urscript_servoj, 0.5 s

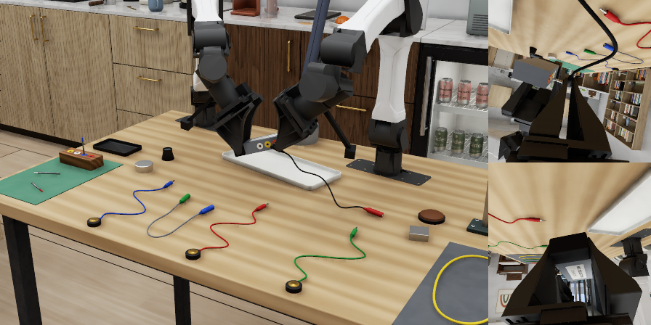R joints 45 33 69 56 58 -61, 360 88 102, -16 60 -78, -93 -37 -9, 48. L joints -3 -2 113 53 38 -64, 366 206 132, 22 -78 -59, 95 32 -7, 8. Camera 1395 962 597, -71 -60 -37, -64 77 -1
servoj([0.7938, 0.5834, 1.2056, 0.9712, 1.0071, -1.0726]) # right
rq_move(93) # right
servoj([-0.0532, -0.0410, 1.9715, 0.9237, 0.6609, -1.1249]) # left
rq_move(229) # left

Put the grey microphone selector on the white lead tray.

servoj([0.7938, 0.5829, 1.2067, 0.9697, 1.0061, -1.0511]) # right
rq_move(127) # right
servoj([-0.0454, -0.0414, 1.9716, 0.9426, 0.6552, -1.1391]) # left
rq_move(255) # left
